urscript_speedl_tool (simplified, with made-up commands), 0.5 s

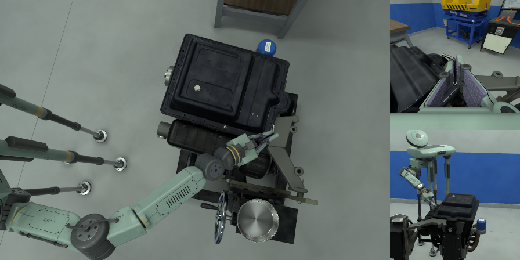R 249 863 128, 85 32 43, 45 0 -89, 4. Camera 1885, 0 99 17, 100 0 0

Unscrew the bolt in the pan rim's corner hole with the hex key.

speedl(in_tool([0.004, -0.002, 0.000, -0.28, 0.00, 0.10]), a=5)
rq_move(255)
